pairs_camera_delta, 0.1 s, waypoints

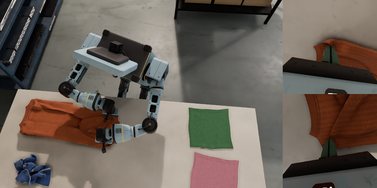R -216 170 1681, 1 45 89, -99 -10 6, 2. L -248 351 1591, 1 45 89, -99 -10 5, 3. Base. Camera 2418, -3 -46 -89

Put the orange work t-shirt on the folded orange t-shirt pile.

R: position x=-5 y=-9 z=-14 rotation rx=+0.3 ry=-0.3 rz=+0.4 grip=-2 | L: position x=-6 y=-10 z=-14 rotation rx=+0.0 ry=+1.0 rz=-0.2 grip=+3 | base forward=+0 left=+0 turn_left=+0.0
